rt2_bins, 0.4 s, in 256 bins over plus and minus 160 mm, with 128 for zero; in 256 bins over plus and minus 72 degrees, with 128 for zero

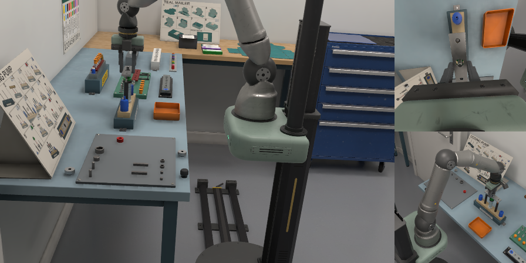R 505 -87 180, 0 -1 -100, -100 0 0, 32. Base. Camera 348 1527 598, -7 -93 -37, -100 4 7

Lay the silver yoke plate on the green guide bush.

0 128 128 126 128 128 128 255 128 128 128
